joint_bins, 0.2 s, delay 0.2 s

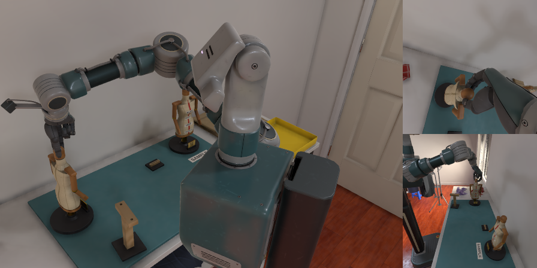R joints 115 22 -113 88 89 -85 106, 595 -50 290, -14 14 -98, 71 -67 -20, 25, tips 15 28 124, 24 67 125, 6 68 126, -10 43 56, -22 42 51. Torso joints 727. Base. Camera -102 528 891, 34 -77 -54, -90 -43 5

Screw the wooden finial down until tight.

123 114 126 97 156 104 195 27 128 128 128 128 128 128 128 128 128 128 128 128 128 128 128 126 128 128 128
